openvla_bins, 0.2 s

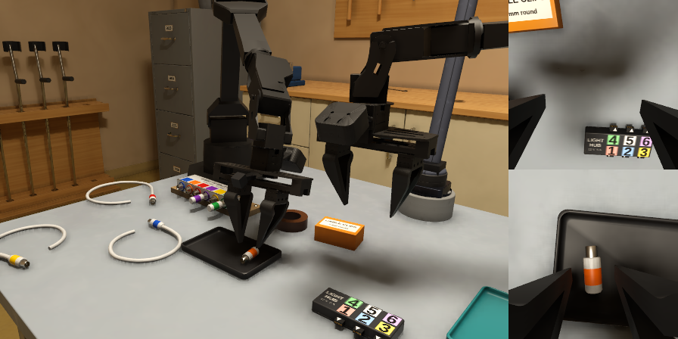R -4 101 612, -14 99 8, -85 -16 50, 30. L 154 45 556, -1 96 27, 76 19 -62, 66. Camera 315, 0 -96 -29

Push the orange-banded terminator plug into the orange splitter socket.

128 136 131 128 127 128 114 128 128 128 128 128 128 255
